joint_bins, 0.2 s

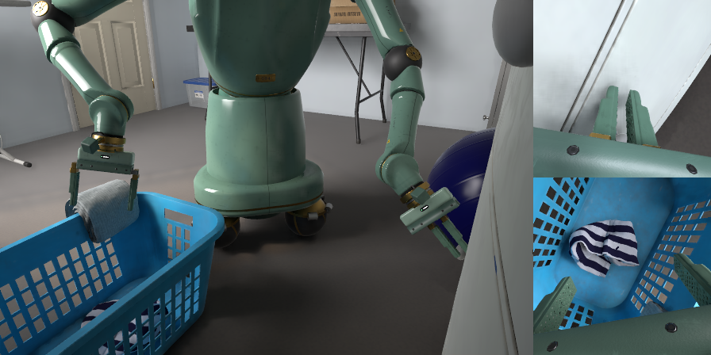R joints 21 69 -42 108 38 -63 73, 432 -443 372, 25 -22 -94, -6 -98 21, 110. L joints 67 17 -85 42 2 -55 64, 703 287 305, 67 38 -63, -32 -62 -71, 11. Torso joints 17. Camera 1235 -245 741, -90 21 -39, 23 97 -1

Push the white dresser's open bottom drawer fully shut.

128 128 128 128 128 128 128 254 128 128 128 127 128 129 128 0 128
